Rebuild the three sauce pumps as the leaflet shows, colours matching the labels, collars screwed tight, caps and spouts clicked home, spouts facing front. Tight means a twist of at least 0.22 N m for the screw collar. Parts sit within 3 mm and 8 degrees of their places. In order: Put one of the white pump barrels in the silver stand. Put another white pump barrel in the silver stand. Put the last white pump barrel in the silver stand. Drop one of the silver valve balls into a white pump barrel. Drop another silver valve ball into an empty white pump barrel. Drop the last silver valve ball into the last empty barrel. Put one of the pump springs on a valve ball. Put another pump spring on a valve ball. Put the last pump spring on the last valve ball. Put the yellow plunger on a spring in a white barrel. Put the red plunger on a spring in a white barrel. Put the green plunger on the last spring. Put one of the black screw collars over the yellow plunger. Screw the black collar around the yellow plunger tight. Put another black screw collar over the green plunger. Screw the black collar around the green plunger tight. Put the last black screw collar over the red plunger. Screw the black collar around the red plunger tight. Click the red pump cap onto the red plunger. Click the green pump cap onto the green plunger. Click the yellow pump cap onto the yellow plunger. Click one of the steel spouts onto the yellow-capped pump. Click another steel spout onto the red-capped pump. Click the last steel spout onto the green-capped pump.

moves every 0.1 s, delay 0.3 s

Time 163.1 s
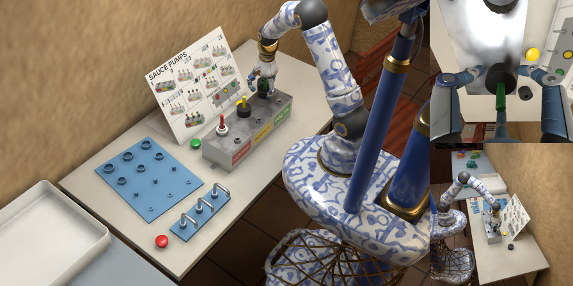C546 R544804615500600500445500584066t500459646i535520646m465521647e567687559

R500499500500439500500
R500500501500440500500
R500500500500440500500
R500500500500439499500
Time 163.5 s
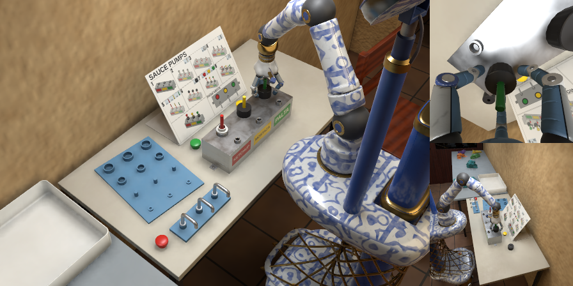C546 R544804615500600500401500510066t500459646i535520646m465521647e573686562

R501499500500439499500
R500500500500440500500
R500500500500439500500
R500500500500439500500
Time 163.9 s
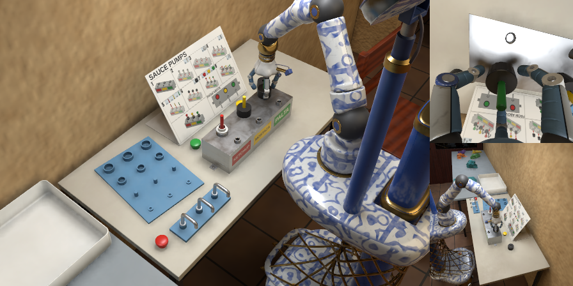C546 R544804615500600500428500430066t500459646i535520646m465521647e579687566

R501500500500439499500
R501500500500439499500e512503507
R500500500500442500500
R500500500500463500500e512504507
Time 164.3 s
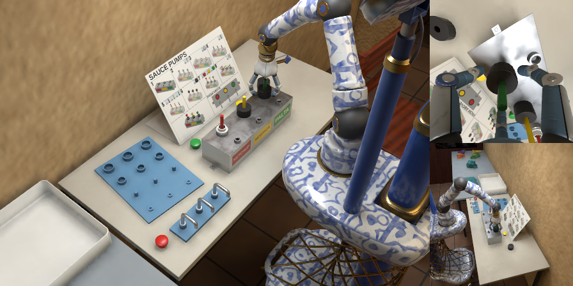C546 R544804615500600500508500400066t500459646i535520646m465521647e586688570

hold
hold
hold
Rt500505500i496498500m505497500
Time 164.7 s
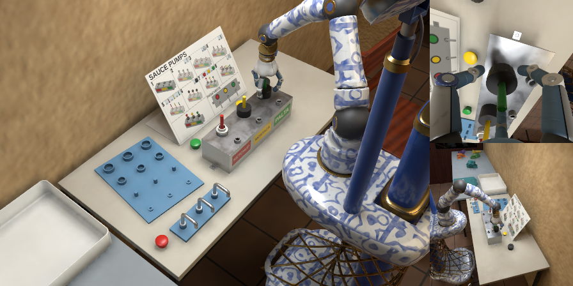C546 R544804615500600500559500420066t500459646i535520646m465521647e590689572

R500500500500501500500e504501502
R500500500500502500500t500505500i496498500e506502503
Rt500505500i496497500m505497500e505502503
R500500500500502500500t500505500i496497500m505497500
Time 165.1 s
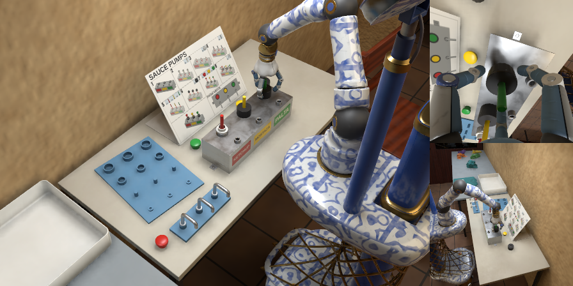C546 R544804615500600500559500419060t500462647i533519646m468519647e590689572

R500500500500503500500t500505500i496497500m500499500
R500500501500503500500t500501500i499500500m502498499
R500500501500504500500t500506498i492496498m510494497
R500500500500509501500t500512496i485492494m518489493
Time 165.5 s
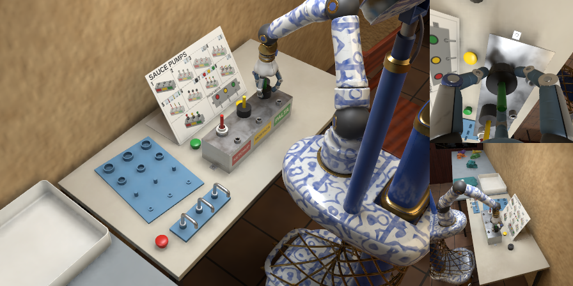C546 R544804615500600500556500417052t500467647i530517647m470518647e591690573

R500500500500516501500t500515495i480489492m522486491
R500500500500528500500
R500499500500540500500
R499499500500550500500
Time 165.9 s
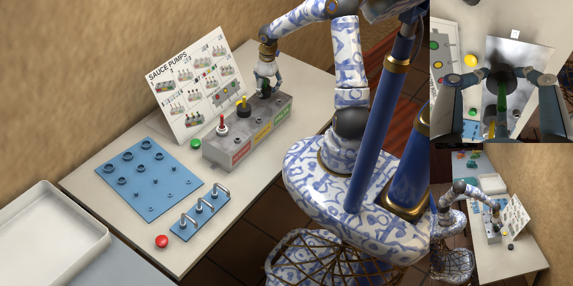C546 R544804615500600500545500411050t500468646i528516646m471518647e591690573

R499500500500555501500
R499500500500557501500i481491493
R499499500500558500500
R499500500500559500500
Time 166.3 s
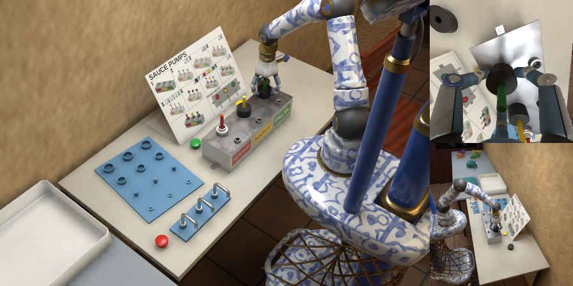C546 R544804615500600500479500402049t500468646i529515646m472518647e586688570

R499500500500559501500
R499500500500559501500t500515495i480492493m518486492
R499500500500558500500
R499500500500558500500
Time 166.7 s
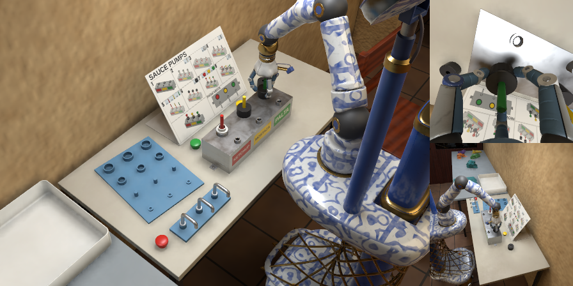C546 R544804615500600500413500451049t500468646i529515646m472517647e580687566

R499500501500558501500
R499500501500559501500
R499500500500559501500
R499500500500558500500
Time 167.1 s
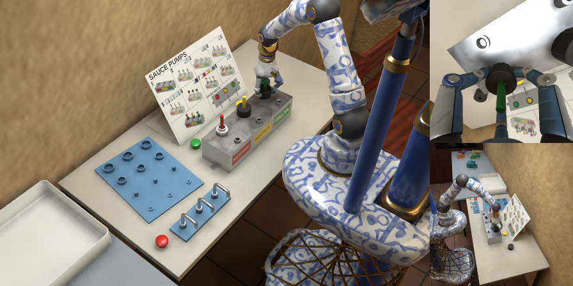C546 R544805615500600500405500532049t500468646i528515646m472517647e574686563

R500500500500559500500
R500500500500559500500
R500500500500558500500
R500500500500558500500
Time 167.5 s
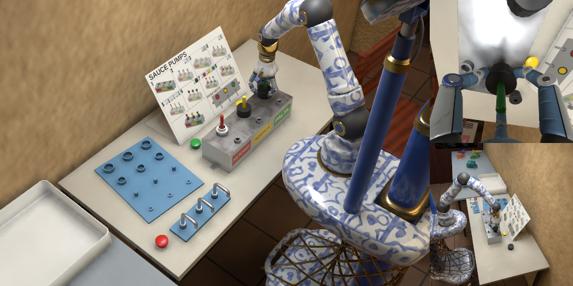C546 R544805615500600500461500592049t500468646i528516646m471516647e568687560

R500500500500559500500
R500500499501559500500
R500500499501558500500
R500500499500559500500
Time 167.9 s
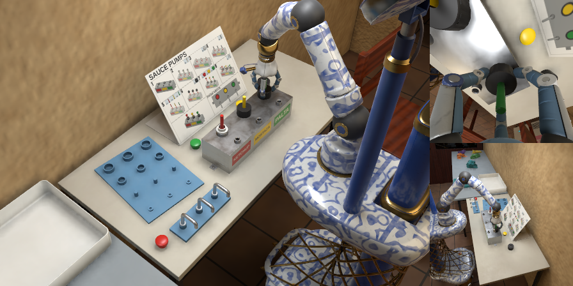C546 R544805615500600499543500590049t500468646i527516646m471516647e562688557

R500501499500559500500
R500501499500558500500
R500501499500558500500
R500501498500558500500
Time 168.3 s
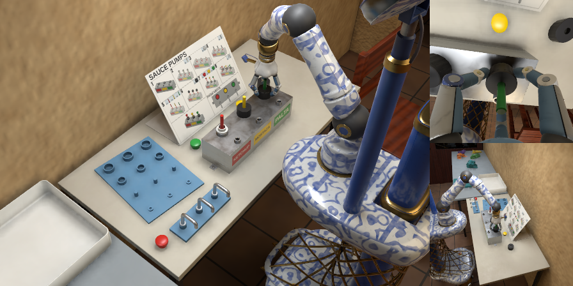C546 R544805615500600500596500527049t500468646i528516646m471517647e555690553

R499501498499558500500
R499501498499559500500e477514490
R499501498499558500500
R499501498500558500500
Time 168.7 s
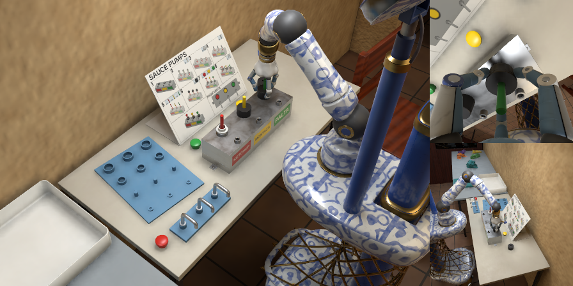C546 R544805615500600500584500446049t500468646i528516646m471517647e549693550

R499501498500554500500
R499501498499535500500
R499501498499514500500
Ri480493493
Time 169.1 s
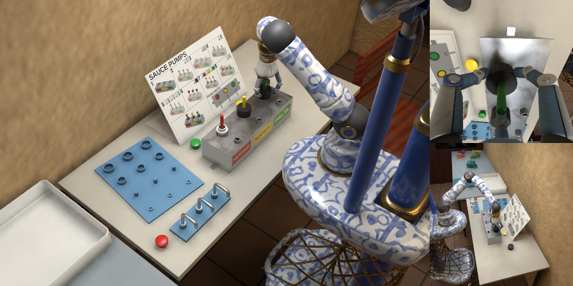C546 R544805615500600501518501402049t500468646i528516646m471517647e541699546

hold
Rt500512497i485495495m514490495
Rt500504499i495498499m505496499
R499501499500498500500t500499500i501500500m499500500
R499501499500497500500t500499500m499501500
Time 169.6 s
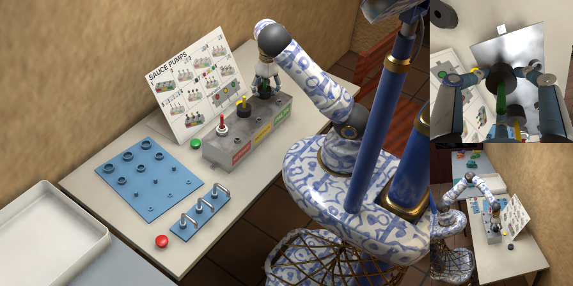C546 R544805615500600501505501400050t500467647i528515646m472517647e540700545

R499501499499495500500t500499500i501501500m498501500
R499501499499487500500t500498500i501501500m498501500
R500501499500475500500t500495500i504503500m495503500
R500500500500460500500t500494500i505504500m495503500e509493504
R500499500500447500500t500496500
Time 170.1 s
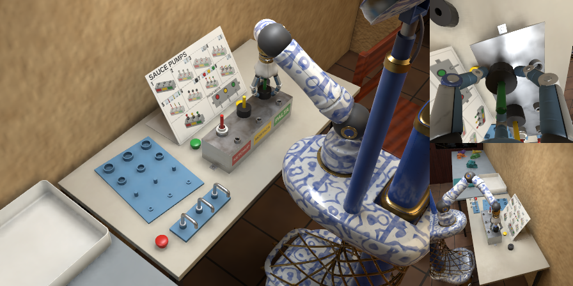C546 R544805615500600500511500401055t500464647i531516647m470518647e540699546

R501500501500440500500i502502500
R501499500500439500500
R500499500500439500500
R499499500500439500500
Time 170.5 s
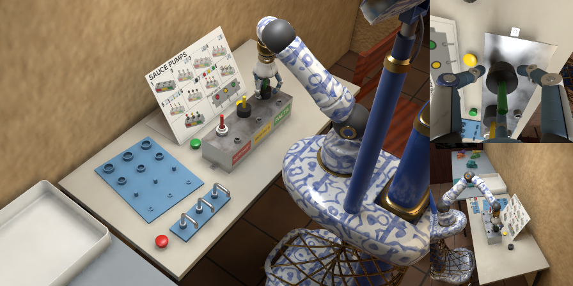C546 R543805615500600500567500425065t500459647i535520647m465520647e545695548

R500500500500439500500
R500500500500438501500
R501499500500438501500
R501499501500440500500
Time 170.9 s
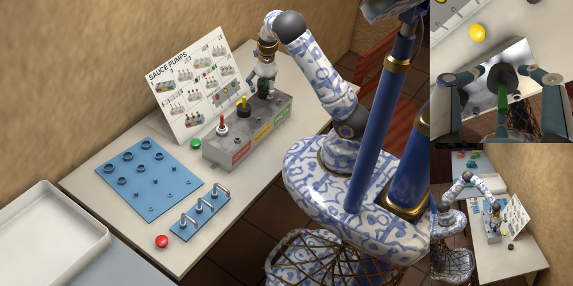C546 R544805615501600500600499504066t500459647i536520647m465521647e553691552

R500500500500440500500
R499500500500439500500
R500499500500439500500
R501499500500438500500
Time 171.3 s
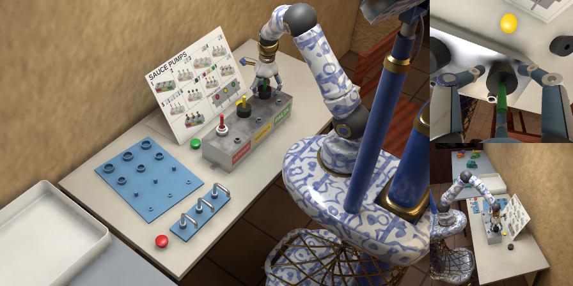C546 R544805615500600500560500580066t500459647i536521647m465521647e560688556

R500499501500438500500
R500500501500439500500
R500500500500439500500
R501500500500439500500
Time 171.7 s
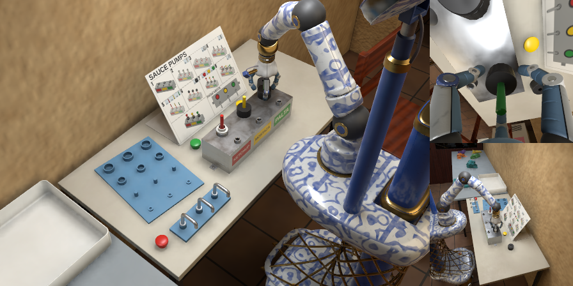C546 R544805615500600500476500597066t500459647i536521647m465521647e567687559

R501500500500439500500
R500500500500439499500
R500499500500439499500
R500499500500439500500
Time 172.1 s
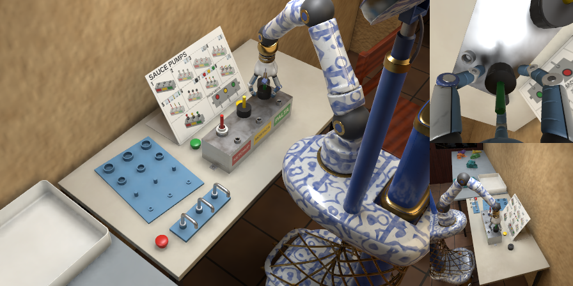C546 R544805615500600500410500543066t500459647i536521647m465521647e573686563

R500500500500440500500
R500500500500439500500
R500500500500439499500
R501500500500440500500
